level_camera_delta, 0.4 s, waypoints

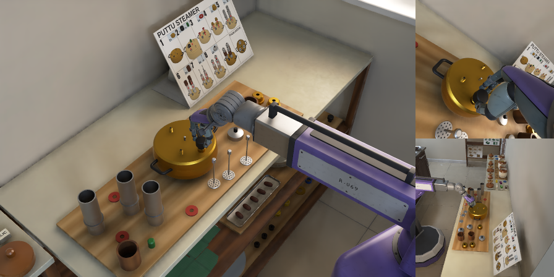R -29 1007 995, 1 100 0, -62 0 78, 26, tips 15 26 122, 24 67 123, 6 67 123, -8 28 64, -17 31 56. Base. Camera 1148, -1 71 70, 100 1 0

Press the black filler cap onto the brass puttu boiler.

R500504498500501501486t502517495i499491498m500491497r500500499l500500501 B500500500
